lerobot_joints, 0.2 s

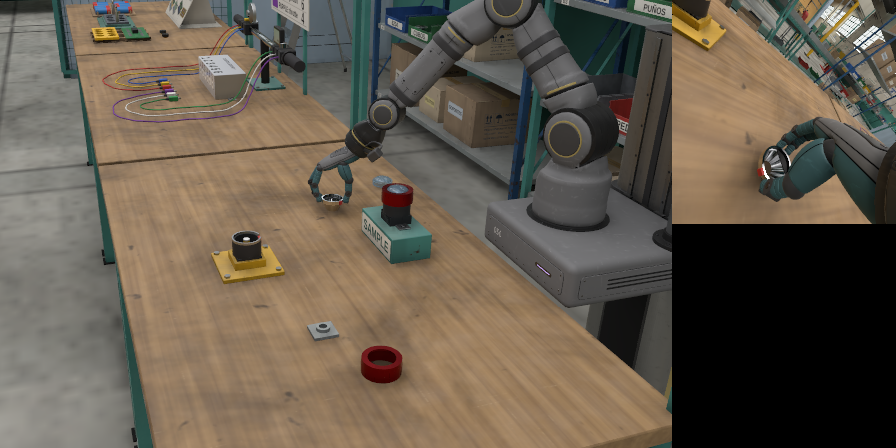R joints 65 31 23 114 -9 1 -10, 422 -305 31, 0 0 -100, 87 -50 0, 43, tips 13 10 105, 20 65 106, 5 67 105. Torso joints 574. Base. Camera 887 1089 653, -29 -86 -42, -95 32 2
{"j1.pos": 65.2, "j2.pos": 31.4, "j3.pos": 22.8, "j4.pos": 113.6, "j5.pos": -8.9, "j6.pos": 1.4, "j7.pos": -10.4, "grip.pos": 54, "thumb_x.pos": 12.5, "thumb_y.pos": 9.9, "thumb_z.pos": 104.5, "index_x.pos": 19.9, "index_y.pos": 64.7, "index_z.pos": 105.7, "middle_x.pos": 5.0, "middle_y.pos": 66.6, "middle_z.pos": 104.7, "t1.pos": 573.8, "forward.pos": 0.0, "left.pos": 0.0, "turn_left.pos": 0.0}

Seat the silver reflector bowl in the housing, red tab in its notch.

{"j1.pos": 68.1, "j2.pos": 27.1, "j3.pos": 27.6, "j4.pos": 113.9, "j5.pos": -8.9, "j6.pos": 4.9, "j7.pos": -11.4, "grip.pos": 34, "thumb_x.pos": 12.5, "thumb_y.pos": 16.9, "thumb_z.pos": 103.5, "index_x.pos": 19.9, "index_y.pos": 62.7, "index_z.pos": 104.7, "middle_x.pos": 5.0, "middle_y.pos": 64.6, "middle_z.pos": 104.7, "t1.pos": 573.9, "forward.pos": 0.1, "left.pos": -0.1, "turn_left.pos": 0.0}
